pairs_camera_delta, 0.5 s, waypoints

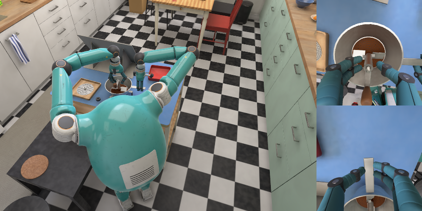R -116 -122 1346, -4 65 76, -12 75 -65, 16, tips 0 -17 144, 12 16 146, -12 16 146. L -267 -159 1335, -3 66 75, 99 11 -6, 32, tips 0 25 145, 12 -24 147, -12 -24 147. Base. Camera 1031, 3 -65 -76

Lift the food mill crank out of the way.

R: position x=+0 y=+0 z=+0 rotation rx=+0.1 ry=+0.0 rz=+0.0 grip=-15 thumb thumb_x=+0 thumb_y=+28 thumb_z=-15 index index_x=+0 index_y=-25 index_z=-12 middle middle_x=+0 middle_y=-24 middle_z=-11 | L: grip=-23 thumb thumb_x=+0 thumb_y=-14 thumb_z=-3 index index_x=+0 index_y=+13 index_z=-3 middle middle_x=+0 middle_y=+13 middle_z=-3 | base forward=+0 left=+0 turn_left=+0.0
